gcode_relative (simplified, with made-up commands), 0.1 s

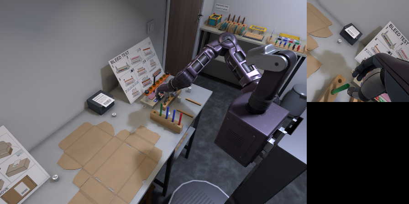R 453 54 174, 0 0 -100, 96 27 0, 20, tips 13 23 105, 20 55 105, 5 56 106, -8 34 55, -18 33 49. Base. Camera -58 574 843, 54 -49 -69, -65 -76 3

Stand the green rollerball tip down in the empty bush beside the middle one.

G91 G1 X-0.5 Y1.0 Z-4.3
